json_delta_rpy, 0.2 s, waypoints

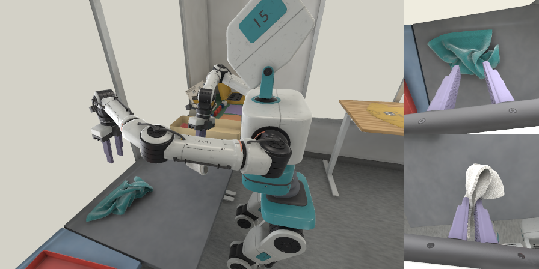R 345 17 199, 13 24 -96, -42 -86 -27, 11. L 656 191 248, 20 -1 -98, -7 -100 0, 44. Base. Camera 89 689 676, 29 -83 -47, -95 -29 -6

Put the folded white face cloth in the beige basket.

{"right": {"position": {"x": 13.1, "y": -61.8, "z": 2.0}, "rotation": {"roll": -0.5, "pitch": 0.5, "yaw": -8.5}, "grip": 0.05}, "left": {"position": {"x": -0.3, "y": 0.7, "z": -0.1}, "rotation": {"roll": -0.3, "pitch": 0.1, "yaw": 0.1}}, "base": {"forward": -0.3, "left": -0.1, "turn_left": 0.0}}
